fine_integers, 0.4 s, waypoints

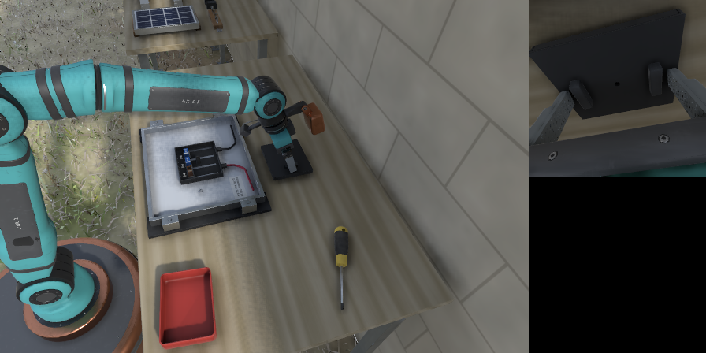R 786 -194 20, 29 -11 -95, 34 94 0, 110. Camera 293 -721 734, 41 52 -75, 80 -60 3
78590,-19392,2000,4929,27846,-768,11000

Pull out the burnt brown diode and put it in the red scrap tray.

78517,-19349,3232,4552,27947,-815,11000
